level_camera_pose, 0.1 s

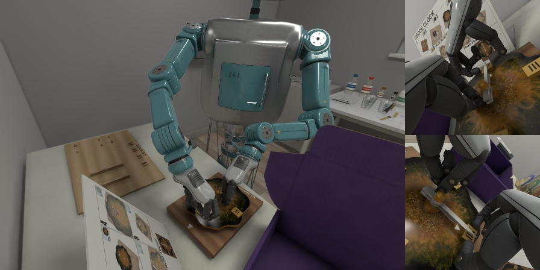R 16 442 341, 0 100 -3, 73 -2 -68, 16, tips 17 26 106, 17 68 107, 6 44 70. L 89 434 380, -17 95 -25, 49 30 82, 0, tips 9 -49 121, 19 -44 123, 7 -44 67. Base. Camera 1288, 2 50 87, 100 -5 0
R504611335500600497573498432016t500500500i500500500m500500500 L522609345483595475549530582000t500500500i500500500m500500500 B500500500

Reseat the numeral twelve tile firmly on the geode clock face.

R504611335500600497573498432008t500505500i500495500m500499505 L523612345484596477549528583000t506501501i500502499
